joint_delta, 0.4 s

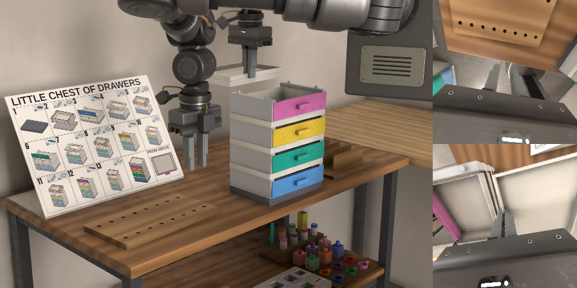R joints 114 19 -110 116 -70 15 -65, 459 -134 1072, 0 0 -100, 94 -33 0, 3. L joints 98 31 -117 121 -67 -6 -24, 433 222 938, 0 0 -100, -36 -93 0, 24. Torso joints 799. Camera -178 1402 1361, 41 -87 -28, -90 -43 0

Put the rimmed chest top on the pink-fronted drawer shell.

R537430570622518521725497 L500500500500500500500500
